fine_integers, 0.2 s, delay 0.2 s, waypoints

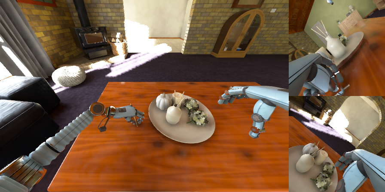R 518 -301 283, 0 0 -100, 100 0 0, 108, tips 16 23 126, 25 155 127, 7 155 127, -11 156 122, -28 156 103. L 679 51 25, 6 -17 -98, -30 94 -18, 12, tips 16 -75 127, 26 -103 127, 6 -103 128, -10 -63 71, -21 -61 62. Camera 311 0 526, 78 0 -63, 0 -100 0
51804,-30051,28310,22194,22219,-59,10800,1609,2281,12634,2490,15523,12732,653,15516,12728,-1139,15587,12243,-2801,15588,10297,67889,5064,2461,-4819,30606,-2699,1190,1613,-7474,12660,2580,-10309,12733,635,-10320,12783,-972,-6268,7137,-2082,-6054,6241

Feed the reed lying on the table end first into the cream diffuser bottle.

51821,-30026,28288,22222,22215,-9,10800,1608,2282,12635,2493,15526,12730,655,15507,12731,-1141,15580,12247,-2804,15589,10297,67939,4916,2507,-4791,30635,-2707,1261,1619,-7478,12660,2530,-10346,12684,634,-10327,12776,-998,-6269,7131,-2048,-6068,6079
